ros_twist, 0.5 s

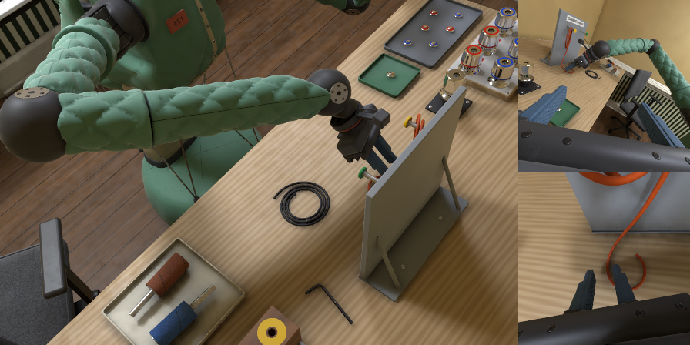R 847 -213 35, 61 7 -79, 12 -99 0, 27. L 622 185 198, 14 -98 -12, -97 -16 20, 110. Camera 1057 -813 878, -41 44 -80, 83 54 -13

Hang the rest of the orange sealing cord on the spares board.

right_twist: {linear: {x: 0.013, y: -0.006, z: -0.012}, angular: {x: -0.02, y: -0.02, z: 0.03}}
right_gripper: {position: 0.027}
left_twist: {linear: {x: 0.000, y: 0.000, z: 0.000}, angular: {x: 0.00, y: 0.00, z: 0.00}}
left_gripper: {position: 0.110}
